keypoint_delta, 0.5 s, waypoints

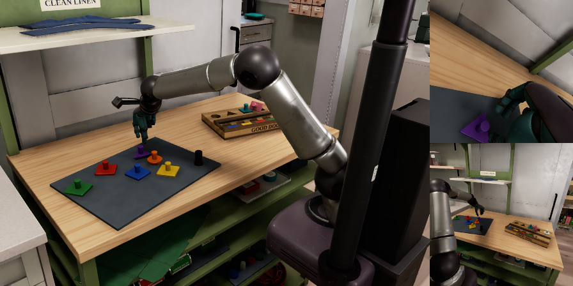R -232 541 1106, -1 100 3, -43 -4 90, 30, tips 15 25 124, 24 69 126, 6 69 125, -10 40 66, -22 39 60. Base. Camera 625, 1 45 89, 100 -2 0

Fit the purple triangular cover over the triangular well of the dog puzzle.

R493537494498500503502500495t500500501i500500500m500500500l501500499
